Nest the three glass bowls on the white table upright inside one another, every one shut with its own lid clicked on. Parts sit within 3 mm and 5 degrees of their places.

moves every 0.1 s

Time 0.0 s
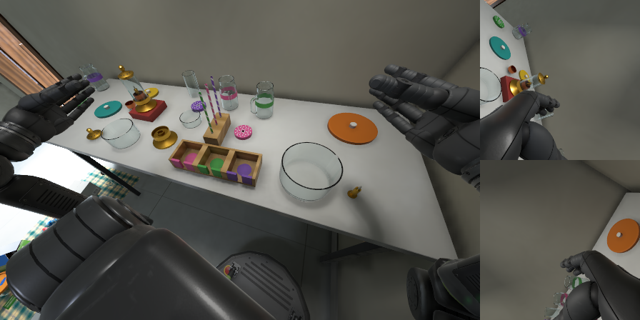C554 R548533303430484570564531571096t515488623i521606624m504606625r487607622l472604602e587607238 L408538333572483567564477426096t515512623i521394624m504394625r487393622l472396602e408617276 E534546

R501499499 L501499499
R501497499e496499501 L501497499
R500491498e490495502 L500491498e498493494
R499483498501500500500e485489500 L500483498501500500500e497486490
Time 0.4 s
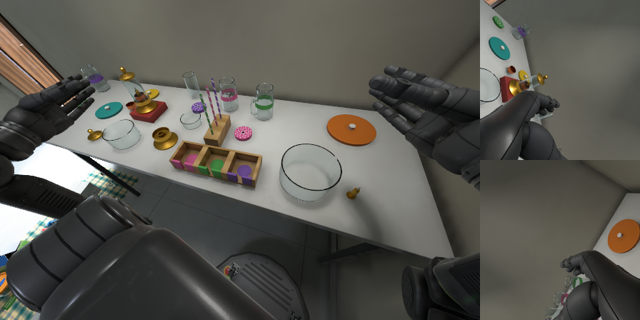C554 R548533303430484570564531571096t515488623i521606624m504606625r487607622l472604602e585608239 L408538333572483567564477426096t515512623i521394624m504394625r487393622l472396602e408617276 E534546

R500476498e483482499 L500477498e496480490
R501472498e484477500 L500473498e494475492
R501472499e486475501 L501471499e493473494
R501475500e488477498 L501474500e495475494
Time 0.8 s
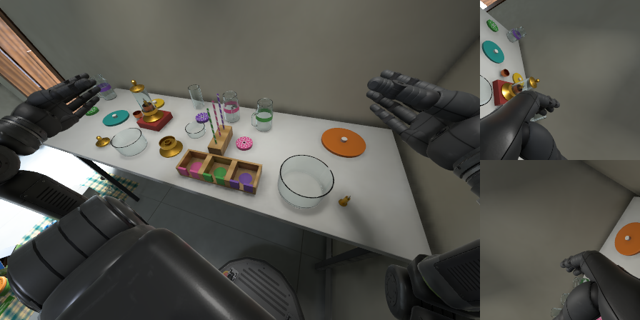C551 R551532308430484570564530571096t515488623i521606624m504606625r487607622l472604602e583611244 L411538338572482567563477426096t515512623i521394624m504394625r487393622l472396602e409619279 E534546

R501479500e490479495 L501477500e499478495
R502479500e490479495 L502478500e500478495
R502478500e491479496 L502478500e499478495
R502479501e491479496 L502478500e499479496
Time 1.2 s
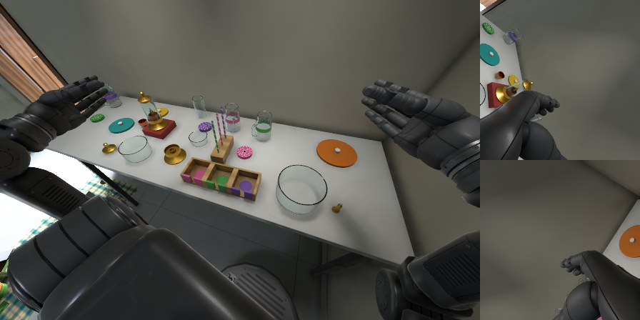C550 R554534312431484570564531571096t515488623i521606624m504606625r487607622l472604602e582612246 L414539342572482567563477426096t515512623i521394624m504394625r487393622l472396602e411620281 E534546

R501479501e491479496 L501478500e499478496
R502479500e491480497 L501478501e500478496
R502480500e491480497 L502479501e500479496
R502481501e491480498 L502479501e500479496
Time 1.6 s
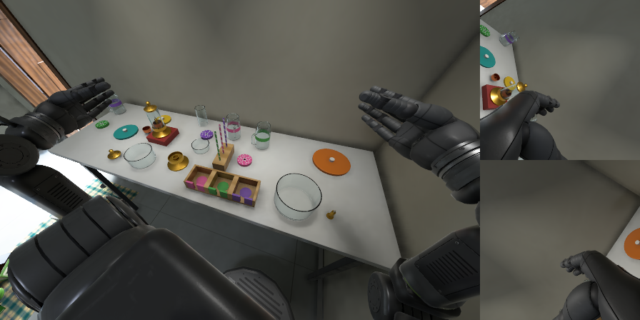C548 R556535315431484570564530570096t515488623i521606624m504606625r487607622l472604602e580613248 L417540346572482567563477426096t515512623i521394624m504394625r487393622l472396602e413621283 E534546

R502481501e489480498 L502479500e500479496
R502484501e488483496 L502483501499500500500e503481494
R502490501499500500500e488489495 L502489501e505487493
Re491495497
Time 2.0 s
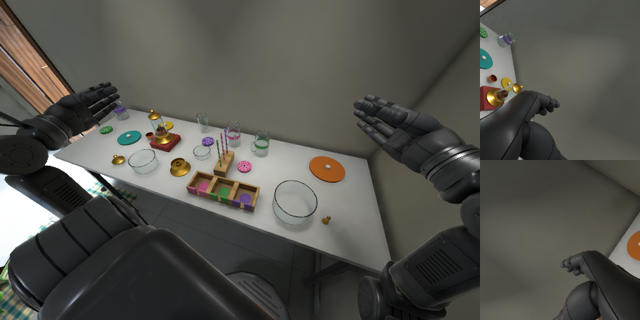C547 R558538318431484570564531570096t515488623i521606624m504606625r487607622l472604602e577615248 L418543348572482567563477426096t515512623i521394624m504394625r487393622l472396602e415622283 E534546

R502500500 L502499500
hold
hold
hold
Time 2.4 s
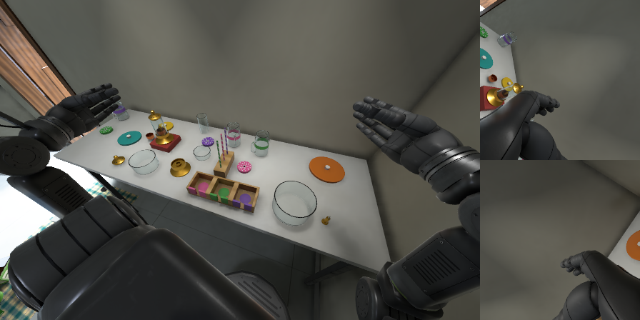C547 R558539318431484570564531570096t515488623i521606624m504606625r487607622l472604602e576615248 L418544348572482567563476426096t515512623i521394624m504394625r487393622l472396602e416622282 E534546

hold
Ri499500500m500496500
Ri497500500m500476497r500484501l500495502
Ri496500500m501449480r500456492l502471507
Ri495500500m502445456r502438465l506442491
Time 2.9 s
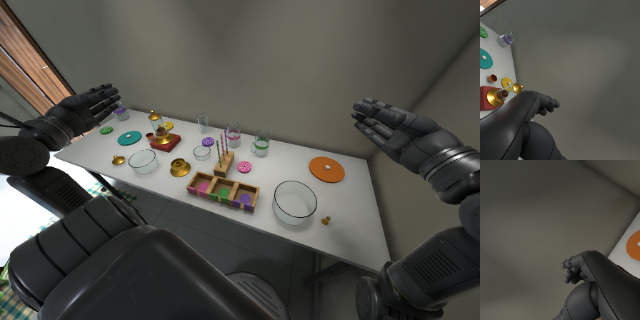C547 R558539318431484570564531570083t515488623i518605624m505567615r487575619l473586608e576615248 L418543348572482567563476426096t515512623i521394624m504394625r487393622l472396602e416622282 E534546

Rm502465456r503452448l507441463
Rm501487473r502478457l505467455
Rl501493468
Rm500499495r500500495l500501489
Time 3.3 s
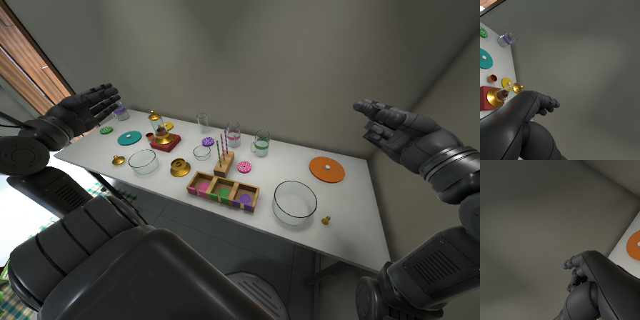C547 R558538318431484570564531570072t515488623i515605624m506543578r490540570l478539564e576615248 L418543348572482567563476426096t515512623i521394624m504394625r487393622l472396602e416622282 E534546

Rr500500498
Rr500500498l500500498
Rr500500498l500500498
Rr500500498
Rl501500498
hold
Rr500501499
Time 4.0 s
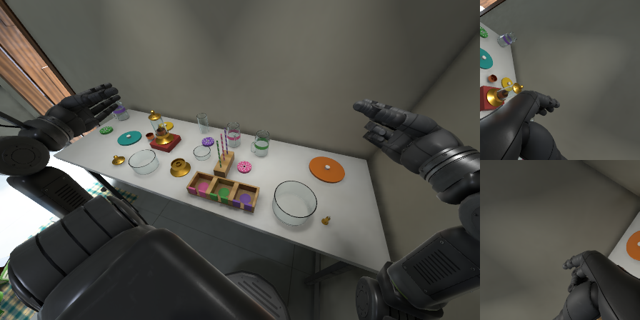C547 R558538318431484570564531570072t515488623i515605624m506544574r490540567l479539560e576615248 L418543348572482567563476426096t515512623i521394624m504394625r487393622l472396602e416622282 E534546

hold
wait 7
R501503502499501500500
R500512506496503499500
R499525511491505497500
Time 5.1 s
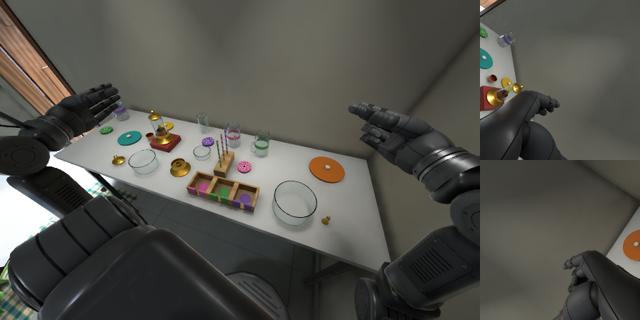C547 R558540319432486572565532568072t515488623i515605624m506544574r490540566l479539560e576616248 L418543348572482567563476426096t515512623i521394624m504394625r487393622l472396602e416622282 E534546

R498538515487507495500
R497550516483509493500
R496559514481512491500
R495566511479514489500e495511487
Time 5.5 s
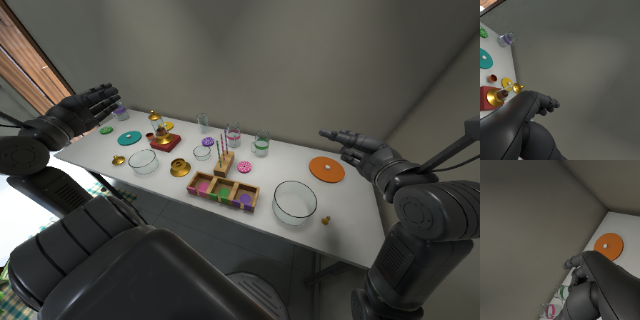C547 R556564326443513581578539548072t515488623i515605624m506544574r490540566l479539560e574619244 L418543348572482567563476426096t515512623i521394624m504394625r487393622l472396602e416622282 E534546

R494571505478515487500e495512486
R495570497479516486500e494512485
R495567489480516485500
R494562483482516483500
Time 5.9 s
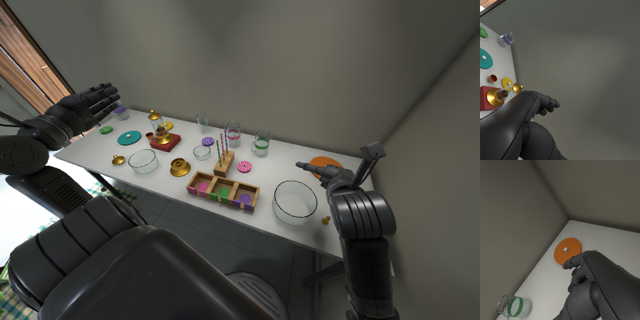C547 R554593324468546583593531519072t515488623i515605624m506544574r490540566l479539560e571624237 L418543348572482567563476426096t515512623i521394624m504394625r487393622l472396602e416622282 E534546

R493554478485515483500
R493545475489513484500
R494535474492511485500
R494527476494510487500
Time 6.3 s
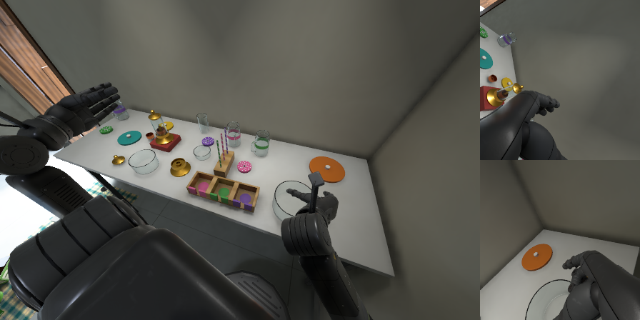C547 R552611313495562579599510499072t515488623i515605624m506544574r490540566l479539560e568629229 L418543348572482567563476426096t515512623i521394624m504394625r487393622l472396602e416622282 E534546

R494519479496508490500
R495513484497505492500
R497509490498503495500
R500504496
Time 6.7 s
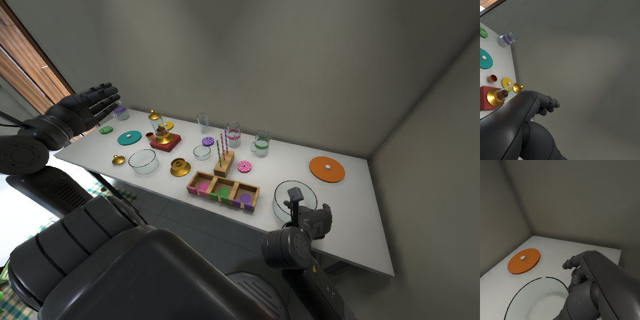C547 R550616307506564576600500492072t515488623i515605624m506544574r490540566l479539560e566630226 L418543348572482567563476426096t515512623i521394624m504394625r487393622l472396602e416622282 E534546

hold
R502499500500500500500
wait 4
R502499501
R503499501
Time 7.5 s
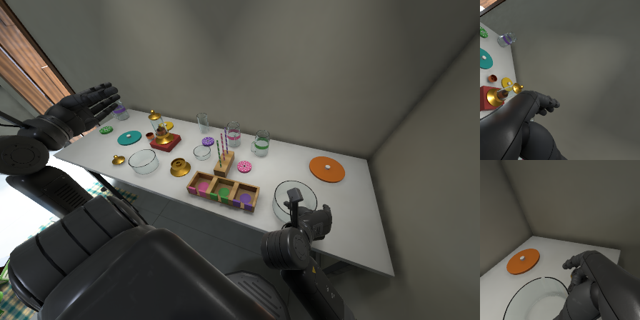C547 R551616307507564576600500492072t515488623i515605624m506544574r490540566l479539560e566630226 L418543348572482567563476426096t515512623i521394624m504394625r487393622l472396602e416622282 E534546

hold
hold
R501500500
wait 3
B500502501
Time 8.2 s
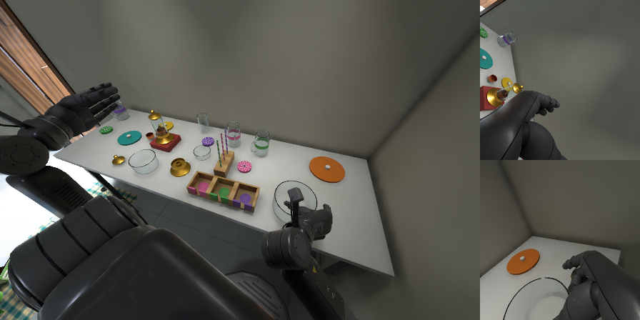C547 R551616307507564576600500492072t515488623i515605624m506544574r490540566l479539560e566630225 L418543348572482567563476426096t515512623i521394624m504394625r487393622l472396602e416622282 E534546

B500506502
B501511504
B501515506
B502519507
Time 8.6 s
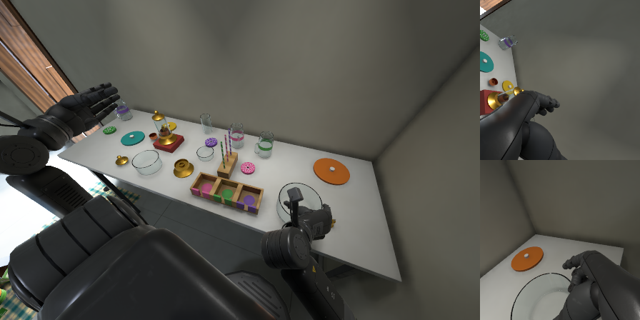C547 R550616308506564576600500492072t515488623i515605624m506544574r490540566l479539560e566630225 L418543349572482567563476426096t515512623i521394624m504394625r487393622l472396602e416622282 E534546

B502523509
B502527510
B502531512
B502534513
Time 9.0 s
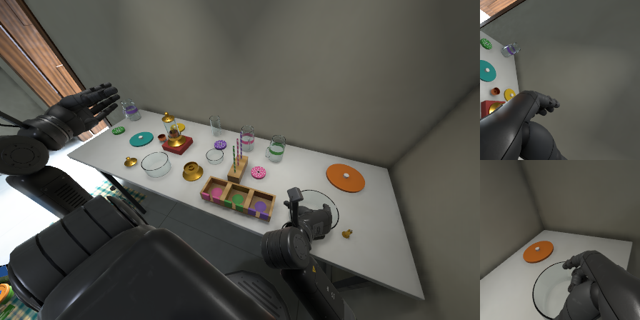C547 R550616308506564576600500492072t515488623i515605624m506544574r490540566l479539560e567630224 L418543348572482567563476426096t515512623i521394624m504394625r487393622l472396602e417622282 E534546

B502538515
B502541516
B503545517
B503548518
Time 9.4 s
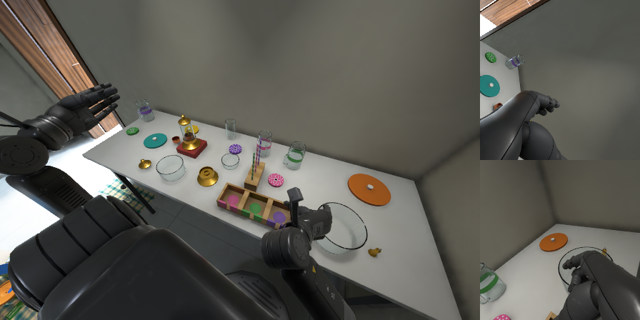C547 R550616308507564576600500492072t515488623i515605624m506544574r490540566l479539560e565630226 L418543348572482567563476426096t515512623i521394624m504394625r487393622l472396602e415622283 E534546

B503552519
B503554521
B504557522
B504558522
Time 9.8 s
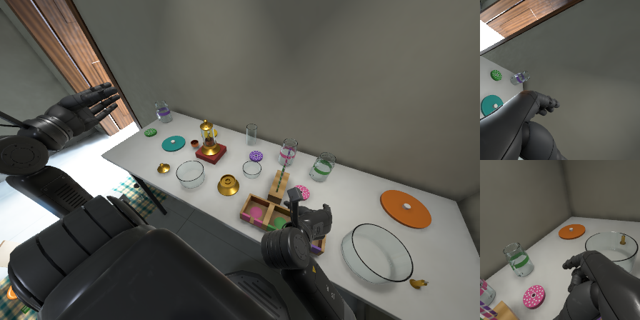C547 R551616307507564576600500492072t515488623i515605624m506544574r490540566l479539560e566630226 L418543348572482567563476426096t515512623i521394624m504394625r487393622l472396602e416622282 E534546

B504561523
B503562524
B503564525
B504566525
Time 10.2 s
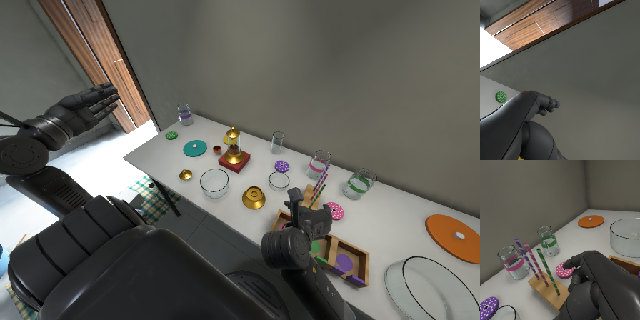C547 R551616307506564576600500492072t515488623i515605624m506544574r490540566l479539560e568630223 L418543348572482567563476426096t515512623i521394624m504394625r487393622l472396602e419622281 E534546

B504567525
B504567525
B504568526
B504568526
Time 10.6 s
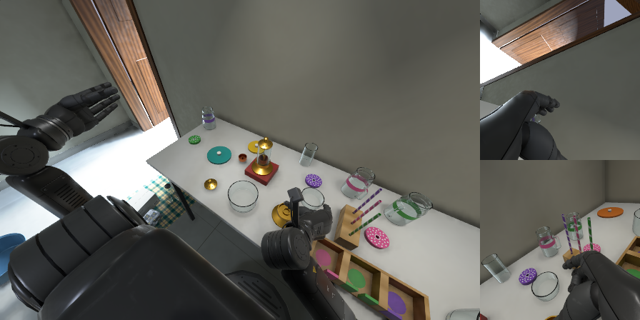C547 R551616307507564576600500492072t515488623i515605624m506544574r490540566l479539560e568630223 L418543348572482567563476426096t515512623i521394624m504394625r487393622l472396602e419622281 E534546

B503568526
B503568526
B504568526
B504567526
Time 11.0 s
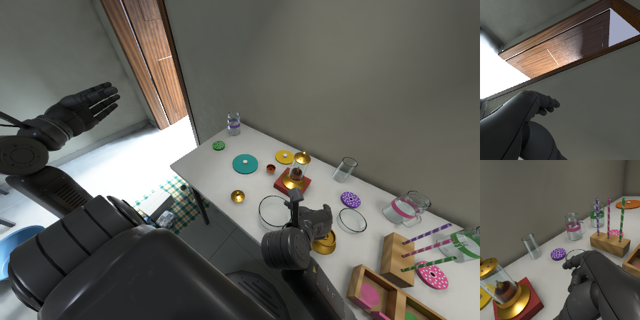C547 R551616307507564576600500492072t515488623i515605624m506544574r490540566l479539560e569630223 L418543348572482567563476426096t515512623i521394624m504394625r487393622l472396602e419622281 E534546

B504566525
B503565525
B503563524
B503561523
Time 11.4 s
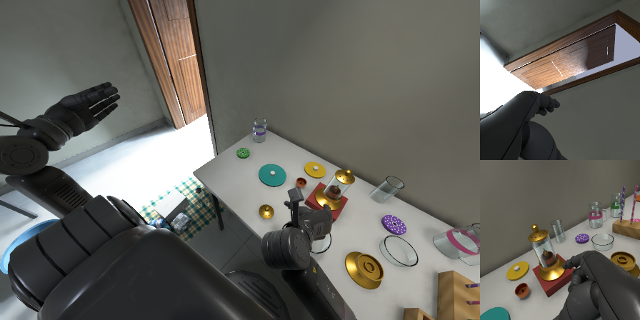C547 R551616307507564576600500492072t515488623i515605624m506544574r490540566l479539560e568630223 L418543348572482567563476426096t515512623i521394624m504394625r487393622l472396602e419622281 E534546

B504559522
B504557522
B504555521
B503552520
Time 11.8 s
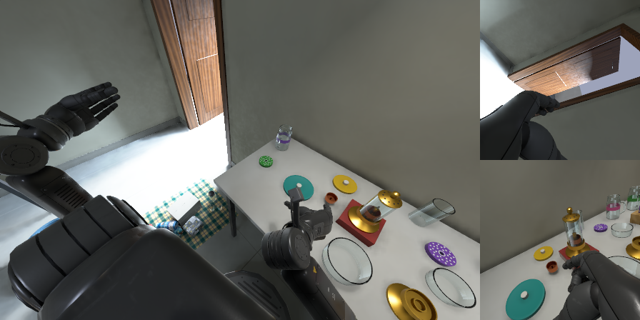C547 R551616307507564576600500492072t515488623i515605624m506544574r490540566l479539560e568630223 L419543348572482567563476426096t515512623i521394624m504394625r487393622l472396602e418622281 E534546

B503550519
B503546518
B503542516
B502539515
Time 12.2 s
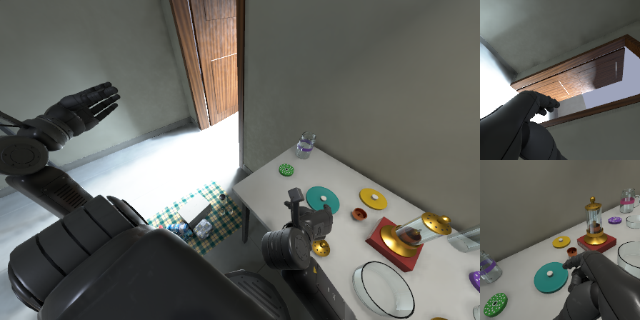C547 R551616307507564576600500492072t515488623i515605624m506544574r490540566l479539560e568630223 L419543348572482567563476426096t515512623i521394624m504394625r487393622l472396602e418622281 E534546

B502535513
B502533512
B502529511
B502524510
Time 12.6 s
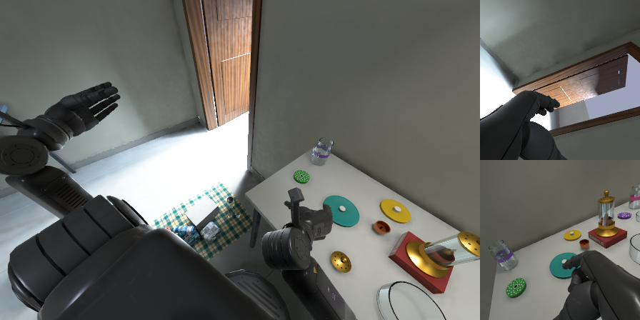C547 R551616307507564576600500492072t515488623i515605624m506544574r490540566l479539560e567630224 L419543348572482567563476426096t515512623i521394624m504394625r487393622l472396602e417622282 E534546

B501520508
B501516506
B501512504
B501507503
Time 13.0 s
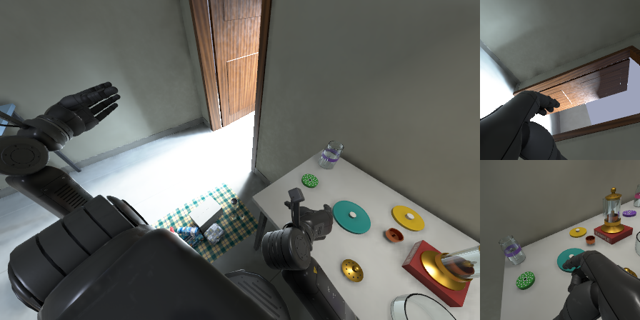C547 R551616307507564576600500492072t515488623i515605624m506544574r490540566l479539560e567630225 L419543348572482567563476426096t515512623i521394624m504394625r487393622l472396602e417622282 E534546

hold
hold
hold
hold
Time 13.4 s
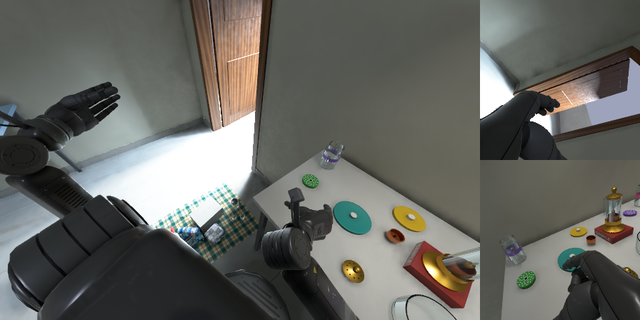C547 R551616307506564576600500492072t515488623i515605624m506544574r490540566l479539560e566630225 L419543348572482567563477426096t515512623i521394624m504394625r487393622l472396602e416622283 E534546

hold
hold
hold
hold
hold
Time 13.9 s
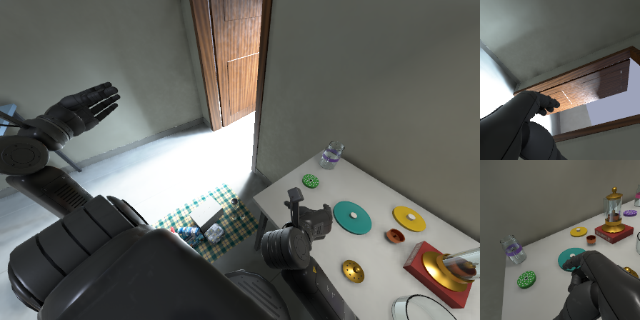C547 R551616307507564576600500492072t515488623i515605624m506544574r490540566l479539560e566630225 L418543348572482567563476426096t515512623i521394624m504394625r487393622l472396602e416622282 E534546

hold
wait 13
E487500
E461500
E426500
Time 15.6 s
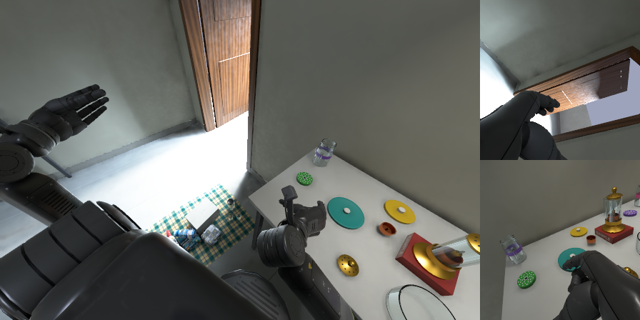C547 R544616311501564577600500499072t515488623i515605624m506544574r490540566l479539560e566630231 L409543341567482572569476431096t515512623i521394624m504394625r487393622l472396602e412622276 E529546

E393500
E369501
E360501
E366501
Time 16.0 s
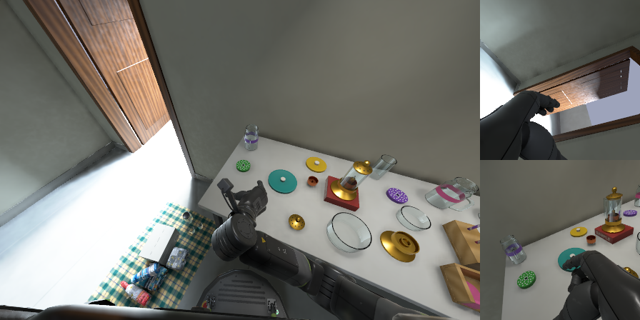C548 R497616322462564567587500549072t515488623i515605624m506544574r490540566l479539560e556630263 L365543281522482596594476475096t515512623i521394624m504394625r487393622l472396602e400622225 E499546

E389500
E424500
hold
hold
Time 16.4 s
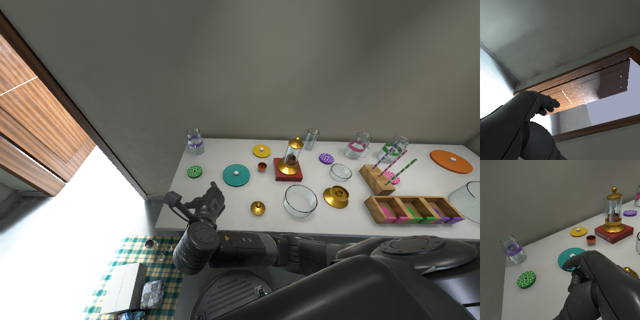C548 R467616316443564551567500574072t515488623i515605624m506544574r490540566l479539560e542630279 L355543235490482598597476506096t515512623i521394624m504394625r487393622l472396602e406622193 E481546

hold
hold
hold
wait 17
R507502511498501499500t500505502i500489502e503503492
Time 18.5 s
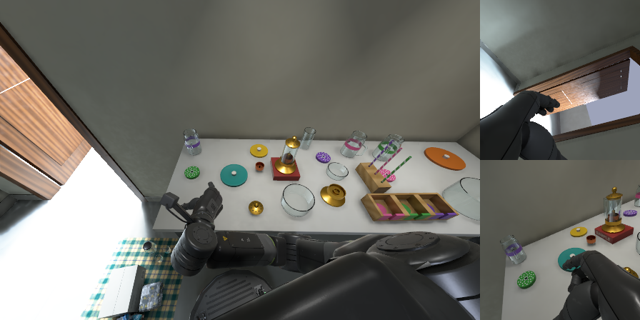C548 R466616315442564551566500575072t515488623i515605624m506544574r490540566l479539560e541630279 L355543233489482598597476507096t515512623i521394624m504394625r487393622l472396602e406622192 E480546

R515505523497502497500t500511502i500483500e507504492
R523508535495503495500t500511501i500484497e513501501
R528510544494503494500t500511500i500488490e517497513
R531511549493503494500t500509496i501489484e518494518
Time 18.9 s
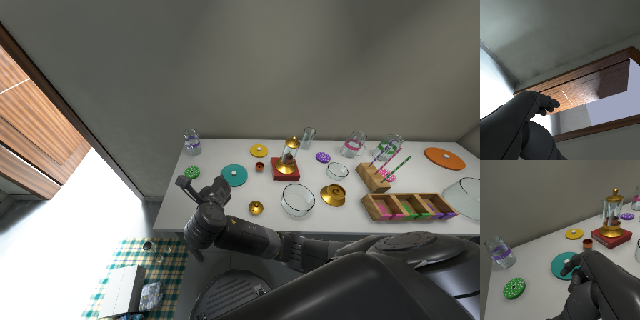C548 R474619328448570548568500573049t515500625i515585621m506544574r490540566l479539560e546631280 L355543233489482598597476507096t515512623i521394624m504394625r487393622l472396602e406622192 E480546

R532512549492504494500t500510490i501490487e517494519
R532511549492504494500t500512483i501490492e515492519
R532511550493504494500t500510486i500497498e514491519
R532512550493504493500t501511491i501496500e513490520
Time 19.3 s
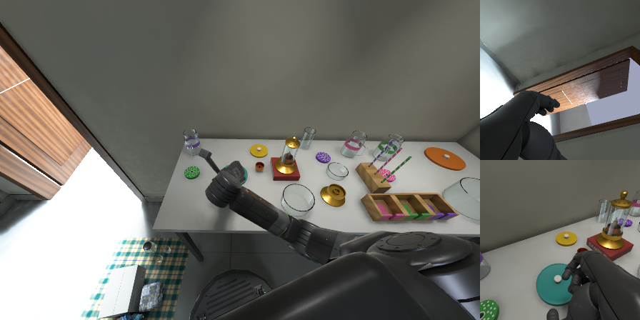C548 R487624347457579543572502569029t516515610i516573608m506544574r490540566l479539560e553628287 L355543233489482598597476507096t515512623i521394624m504394625r487393622l472396602e406622192 E480546

R532512550493504493500t499501500i500497499e511489520
R532511549492504494500t500508499i502488496m500500497r500500498l500500498e509488521
R532511549493504494500t501503499i500499500m501500500r500500501l500499500e508487521
R532512550493504493500t501506497i501496499m500500499r500500499l500500499e506485522
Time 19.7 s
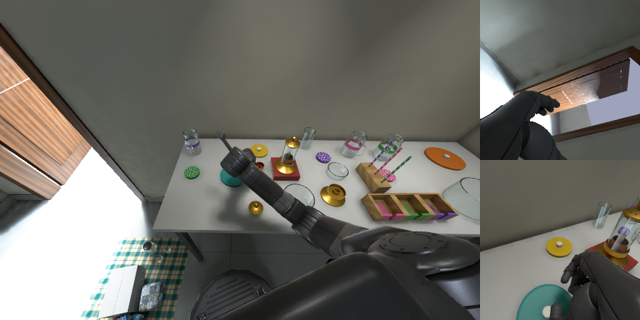C548 R498629364465586537575503566019t516521608i518566606m506544573r490540565l479539559e557623295 L355543233489482598597476507096t515512623i521394624m504394625r487393622l472396602e406622192 E480546

R532512550493504493500t501501499i499505502m500500502r500500501l500500501e504484523
R532512549493504494500e501482523
R532512549493504494500m500500501e499481524
R532512549493504494500t500499500e496478525
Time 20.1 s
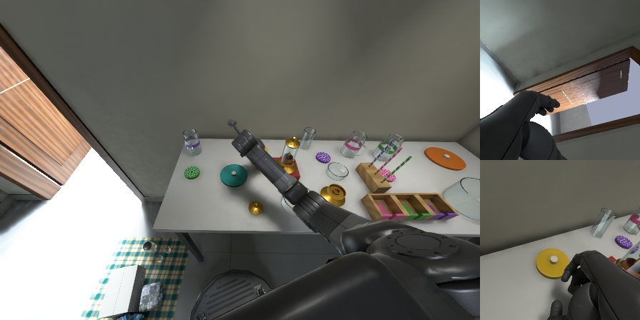C548 R513635386476593528580502561018t517523606i517570608m506543574r490540566l479539559e558616304 L355543233489482598597476507096t515512623i521394624m504394625r487393622l472396602e406622192 E480546

R532512549493504493500
R530511546493504493500
R526512540494503494500
R517517527496502496500
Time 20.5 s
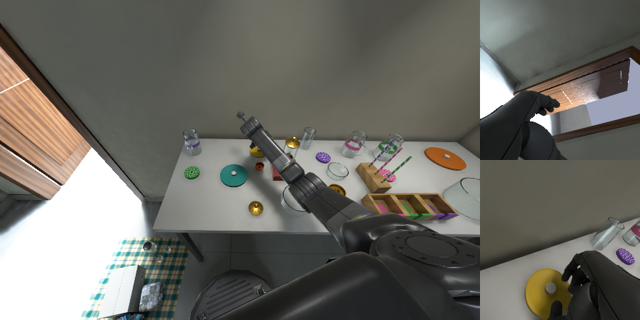C548 R525640404486597519583501556019t517523606i517571608m506543574r490540566l479539559e554606314 L355543233489482598597476507096t515512623i521394624m504394625r487393622l472396602e406622192 E480546

R508520513
R501514503
R500505500501500500500
hold
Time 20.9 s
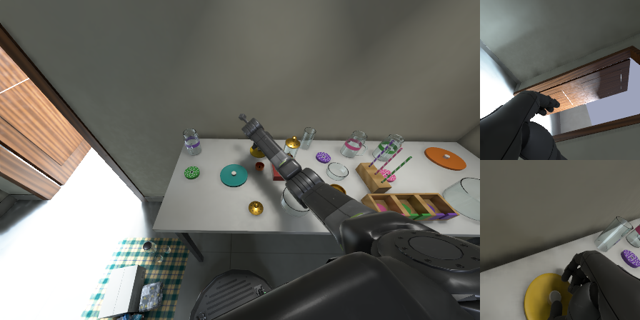C548 R527645407488598518583500556019t517523606i517571608m506543574r490540566l479539559e552604316 L355543233489482598597476507096t515512623i521394624m504394625r487393622l472396602e406622192 E480546

hold
R501500501
hold
hold
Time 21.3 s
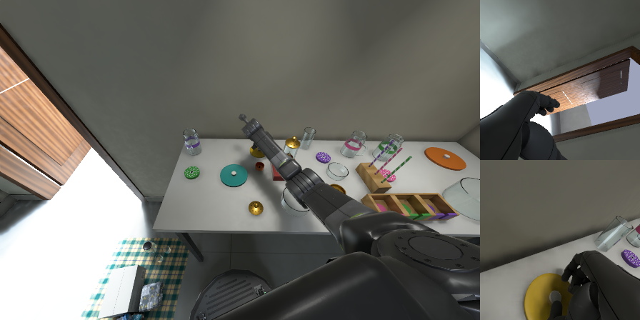C548 R527646407488598518583500556019t517523606i517571608m506543574r490540566l479539559e552604315 L355543233489482598597476507096t515512623i521394624m504394625r487393622l472396602e406622192 E480546

R500506500
R500512500
R501515500
R501512500
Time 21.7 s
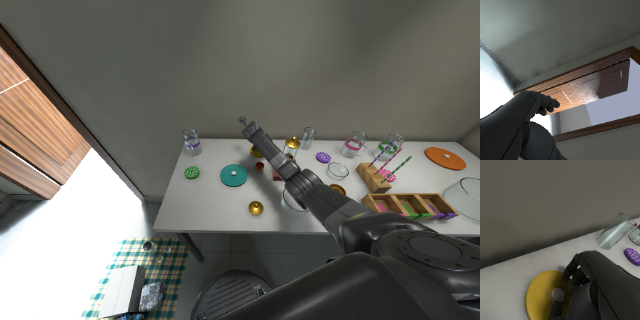C548 R527649407488598518583500556019t517523606i517571608m506543574r490540566l479539559e551605315 L355543233489482598597476507096t515512623i521394624m504394625r487393622l472396602e406622192 E480546

R501508500
hold
R500500500
hold
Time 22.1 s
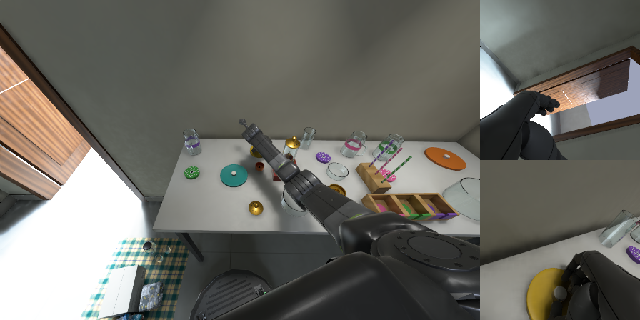C548 R527651407488598518583500556019t517523606i517571608m506543574r490540566l479539559e551605315 L355543233489482598597476507096t515512623i521394624m504394625r487393622l472396602e406622192 E480546

hold
hold
hold
R500500500
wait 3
R501501500
R501503500
R501505500
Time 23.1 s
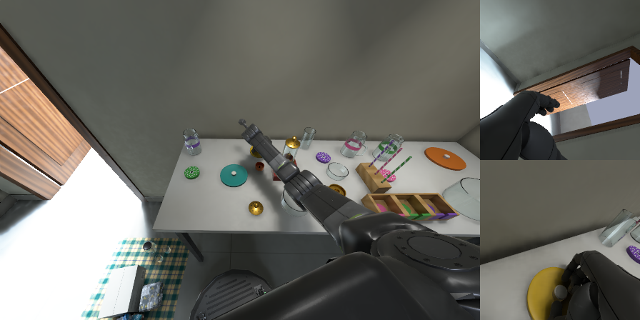C548 R527652407488598518583500556019t517523606i517571608m506543574r490540566l479539559e550606314 L355543233489482598597476507096t515512623i521394624m504394625r487393622l472396602e406622192 E480546

R501505500
R501505500
R501506500
R500500500
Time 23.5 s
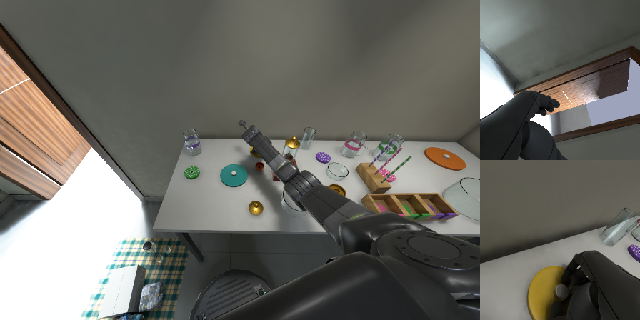C548 R527653408488597519583500556019t517523606i517571607m506543574r490540566l479539559e550606315 L355543233489482598597476507096t515512623i521394624m504394625r487393622l472396602e406622192 E480546

R501499500500500500500t500500501
hold
hold
hold
R500500500
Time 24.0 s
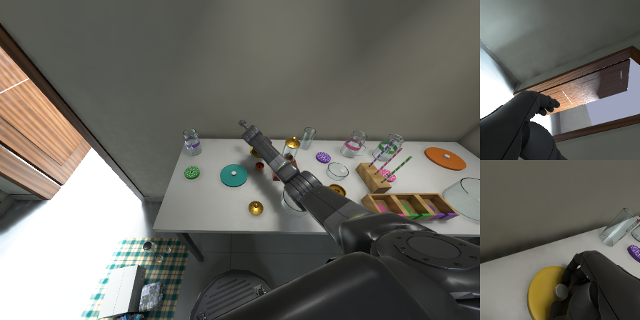C548 R527653407488597519583500556019t517523607i517571608m506543574r490540566l479539559e550606314 L355543233489482598597476507096t515512623i521394624m504394625r487393622l472396602e406622192 E480546

hold
hold
R500499500t500502500i500498500
Rt501505500i501495500
hold
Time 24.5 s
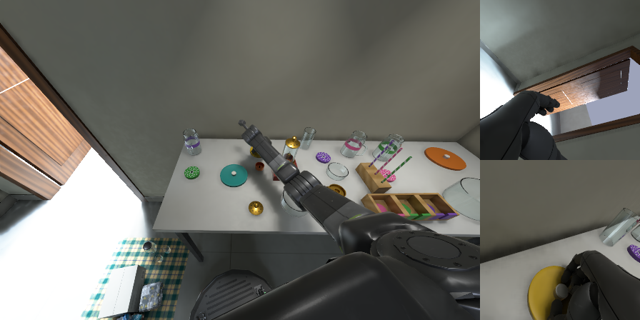C548 R527653407488597519583500556015t517526607i517568608m506543574r490540566l479539559e550606314 L355543233489482598597476507096t515512623i521394624m504394625r487393622l472396602e406622192 E480546

Ri500495500
Rt500502500i500495500
Ri501495500
Rt500502500i501495500
